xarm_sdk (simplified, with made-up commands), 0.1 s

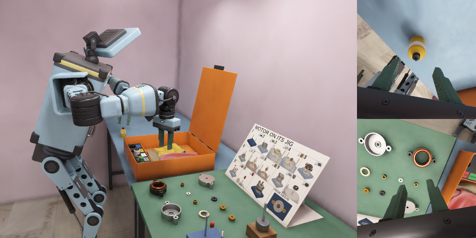R 424 -455 245, 0 -1 -100, -64 77 0, 36. L 225 317 103, -16 -24 -96, 84 -55 0, 62. Base. Camera 291 -1415 642, 18 94 -28, 98 -17 5
right.set_servo_cartesian([424.0, -454.6, 245.5, -179.8, -0.3, -140.1])
right.set_gripper_position(278)
left.set_servo_cartesian([224.8, 317.4, 103.3, 179.9, 16.8, 56.6])
left.set_gripper_position(476)
base.move(0.0, 0.0, 0.0)

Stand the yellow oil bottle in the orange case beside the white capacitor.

right.set_servo_cartesian([424.0, -454.5, 245.5, -179.8, -0.3, -140.0])
left.set_servo_cartesian([224.2, 316.1, 101.3, 179.9, 16.8, 56.6])
